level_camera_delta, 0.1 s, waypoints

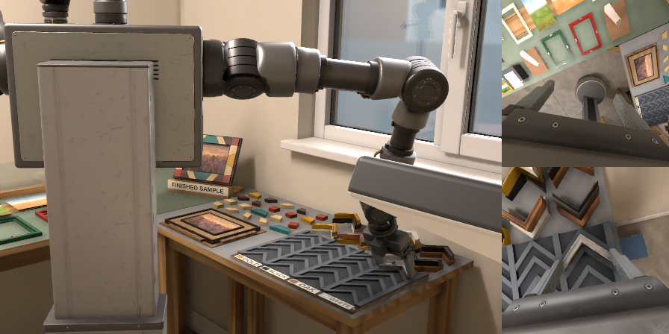R 379 595 1401, 35 89 31, 66 0 -75, 87. L -549 121 1697, 0 100 0, 100 0 8, 110. Base. Camera 619, 0 23 97, 100 -2 0

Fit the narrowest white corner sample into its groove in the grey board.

R500502500500500500490 L500501500 B499500499
